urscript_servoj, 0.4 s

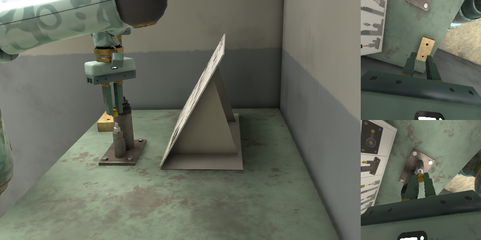R joints 113 43 -106 127 -113 95 -37, 381 -157 139, -1 0 -100, -100 0 1, 15. L joints 105 18 -83 88 139 -123 -9, 493 51 224, -1 0 -100, -83 55 1, 25. Torso joints 307. Base. Camera -6 -985 400, 55 78 -31, 81 -59 -5
servoj([1.9641, 0.7470, -1.8426, 2.2116, -1.9763, 1.6579, -0.6399]) # right
rq_move(221) # right
servoj([1.8289, 0.3130, -1.4466, 1.5413, 2.4320, -2.1554, -0.1646]) # left
rq_move(197) # left
set_torso([0.307])
set_base([0.000, 0.000, 0.0000])

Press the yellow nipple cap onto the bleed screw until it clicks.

servoj([1.9410, 0.7445, -1.8547, 2.2039, -1.9969, 1.6392, -0.6332]) # right
rq_move(226) # right
set_base([0.000, 0.000, 0.0004])
